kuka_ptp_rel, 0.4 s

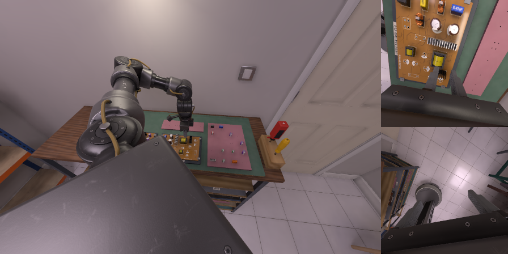R joints -26 136 25 109 -66 35 137, 452 -444 385, 0 0 -100, 0 -100 0, 110. L joints 89 75 -112 112 -69 -8 84, 377 496 92, 0 -1 -100, 67 74 -1, 28. Torso joints 842. Base. Head 54 47. Camera 98 65 688, 40 56 -73, 81 -59 0

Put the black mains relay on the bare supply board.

R: PTP_REL {A1 -0.15, A2 0.08, A3 0.02, A4 -0.14, A5 0.05, A6 0.03, A7 -0.04}
L: PTP_REL {A1 -1.06, A2 -15.36, A3 2.44, A4 -23.97, A5 -0.39, A6 7.79, A7 -6.91}
